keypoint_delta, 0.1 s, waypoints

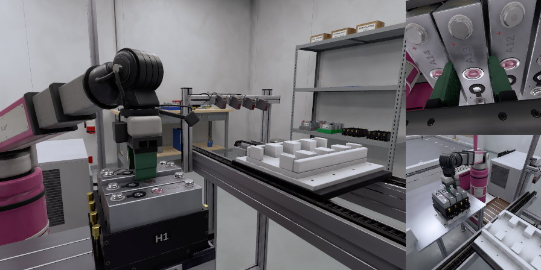R -116 141 446, 0 100 0, 48 0 -88, 40. Camera 1071, 0 16 99, 100 0 0

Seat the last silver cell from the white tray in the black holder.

R499496500504500496499500504
